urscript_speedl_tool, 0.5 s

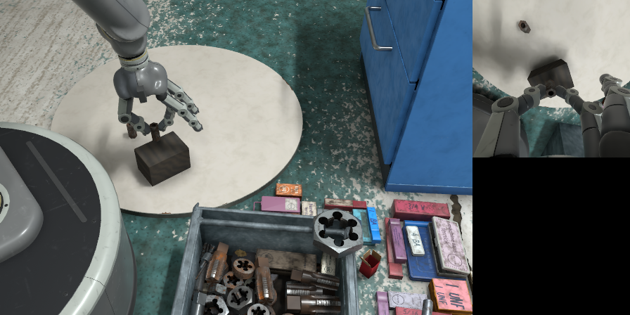R -193 775 855, 9 100 2, 98 -9 19, 14, tips 0 -21 176, 30 98 175, 0 17 178, -30 98 175. Camera 929, 0 72 69, 100 0 0

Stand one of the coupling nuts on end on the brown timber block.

speedl(in_tool([0.003, 0.000, 0.033, 0.05, -0.02, 0.00]), a=5)
rq_move(255)
set_thumb([0.000, 0.000, 0.000])
set_index([0.000, 0.000, 0.000])
set_middle([0.000, 0.000, 0.000])
set_ring([0.000, 0.000, 0.000])
